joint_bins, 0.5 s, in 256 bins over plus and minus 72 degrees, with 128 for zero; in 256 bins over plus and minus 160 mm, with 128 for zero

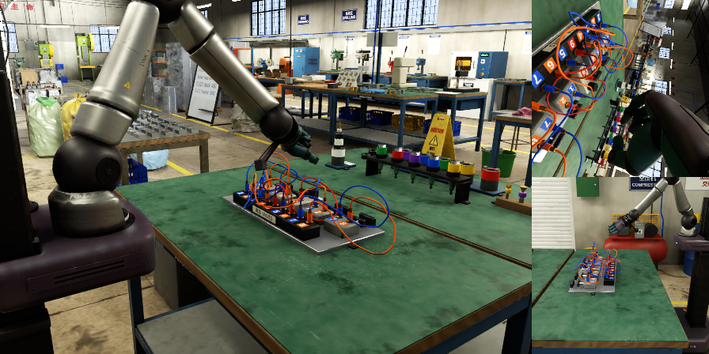R joints -23 32 -25 108 -59 -41 -18, 649 102 230, 81 -14 -57, 17 98 0, 9, tips 17 30 107, 18 64 107, 7 43 74, -10 40 66, -21 39 59. Torso joints 722. Base. Camera -87 -792 510, 53 80 -27, 84 -55 0

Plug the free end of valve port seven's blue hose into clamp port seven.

128 115 124 164 138 110 98 24 128 128 128 128 128 128 128 128 128 128 128 128 128 128 128 128 128 128 128
